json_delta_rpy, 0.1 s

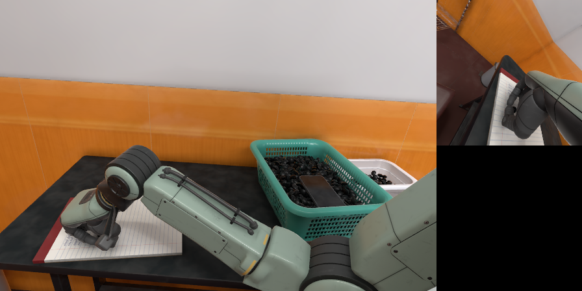R 299 617 11, 26 -3 -97, 18 98 2, 0, tips 22 44 129, 25 65 131, 8 53 78, -13 51 70. Camera -137 355 470, 90 3 -43, 5 -100 5

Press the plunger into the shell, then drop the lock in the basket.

{"arm": {"position": {"x": 1.4, "y": 0.0, "z": -0.1}}}
